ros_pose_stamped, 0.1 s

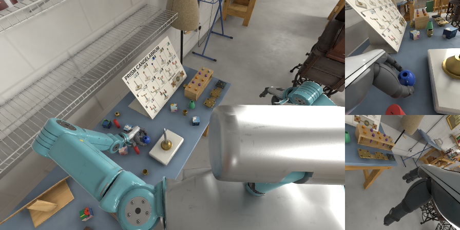R 479 -316 201, 0 0 -100, 100 0 0, 96, tips 15 -12 123, 21 106 124, 4 106 125. L 447 293 24, -8 -49 -87, -99 16 0, 25, tips 15 -18 124, 15 -73 125, 6 -44 73. Base. Camera 15 162 875, 56 -3 -83, -9 -100 -3
right_pose: {position: {x: 0.4788, y: -0.3160, z: 0.2008}, orientation: {x: 0.707, y: 0.708, z: 0.000, w: 0.000}}
right_gripper: {position: 0.0960}
right_thumb: {thumb_x: 0.0150, thumb_y: -0.0120, thumb_z: 0.1231}
right_index: {index_x: 0.0212, index_y: 0.1056, index_z: 0.1243}
right_middle: {middle_x: 0.0040, middle_y: 0.1063, middle_z: 0.1253}
left_pose: {position: {x: 0.4474, y: 0.2927, z: 0.0239}, orientation: {x: 0.626, y: -0.735, z: 0.167, w: 0.198}}
left_gripper: {position: 0.0248}
left_thumb: {thumb_x: 0.0152, thumb_y: -0.0185, thumb_z: 0.1242}
left_index: {index_x: 0.0151, index_y: -0.0730, index_z: 0.1251}
left_middle: {middle_x: 0.0065, middle_y: -0.0436, middle_z: 0.0728}
base: {forward: 0.0000, left: 0.0000, turn_left: 0.000}

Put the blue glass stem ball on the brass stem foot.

right_pose: {position: {x: 0.4787, y: -0.3161, z: 0.2009}, orientation: {x: 0.707, y: 0.708, z: 0.000, w: 0.000}}
left_pose: {position: {x: 0.4472, y: 0.2928, z: 0.0240}, orientation: {x: 0.626, y: -0.735, z: 0.167, w: 0.198}}
left_gripper: {position: 0.0098}
left_thumb: {thumb_x: 0.0162, thumb_y: -0.0385, thumb_z: 0.1202}
left_index: {index_x: 0.0170, index_y: -0.0538, index_z: 0.1204}
left_middle: {middle_x: 0.0065, middle_y: -0.0435, middle_z: 0.0698}
base: {forward: 0.0001, left: -0.0001, turn_left: 0.000}
